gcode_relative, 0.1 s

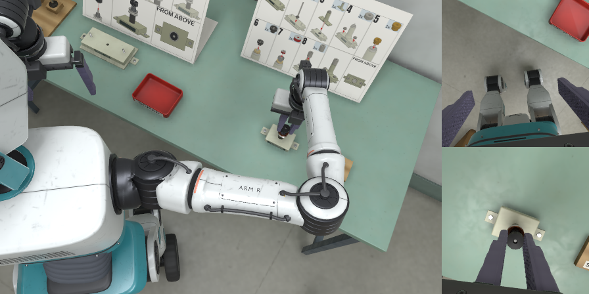R 234 -600 86, 0 0 -100, -38 -92 0, 24. L 302 -38 285, 0 0 -100, 0 -100 0, 128. Base. Camera -147 -298 1044, 34 -10 -94, -14 -99 6

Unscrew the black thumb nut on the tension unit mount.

T1 G91 G1 X0.3 Y0.2 Z0.2 A0.0 B0.0 C0.3 S38.6
